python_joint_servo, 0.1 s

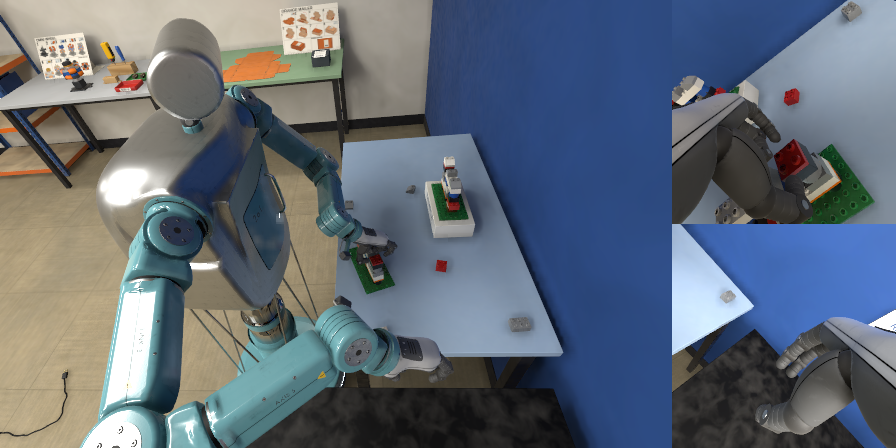R joints 48 79 -46 119 64 -60 32, 454 -360 290, 0 0 -100, 99 15 0, 47, tips 15 16 124, 21 78 125, 4 78 125. L joints 40 15 -76 107 2 -105 93, 391 43 110, 0 0 -100, -93 -36 0, 29, tips 16 -17 107, 16 -77 107, 6 -44 74. Torso joints 396. Base. Camera 402 -613 926, -12 70 -70, 99 6 -11
right.servo_j([0.846, 1.386, -0.809, 2.079, 1.114, -1.050, 0.566])
right.gripper.move(0.047)
right.move_thumb(0.015, 0.016, 0.124)
right.move_index(0.021, 0.078, 0.125)
right.move_middle(0.004, 0.078, 0.125)
left.servo_j([0.698, 0.262, -1.330, 1.874, 0.026, -1.833, 1.627])
left.gripper.move(0.029)
left.move_thumb(0.016, -0.017, 0.107)
left.move_index(0.016, -0.077, 0.107)
left.move_middle(0.006, -0.044, 0.074)
torso.move(0.396)
base.move(0.000, 0.000, 0.000)

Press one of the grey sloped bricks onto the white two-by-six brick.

right.gripper.move(0.048)
left.servo_j([0.714, 0.259, -1.308, 1.915, 0.043, -1.882, 1.609])
left.move_index(0.017, -0.078, 0.107)
